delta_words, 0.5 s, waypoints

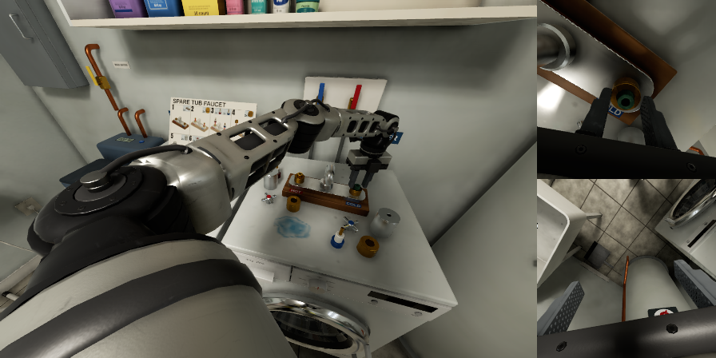R 439 54 -155, 0 100 0, -58 0 82, 110. L 307 388 474, 0 100 0, 100 0 3, 36. Base. Head 55 38. Camera 474, 0 61 79, 100 0 0

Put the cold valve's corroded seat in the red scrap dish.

R right 0 L down 3 near 1 tipaway 0 close 36 B500500500
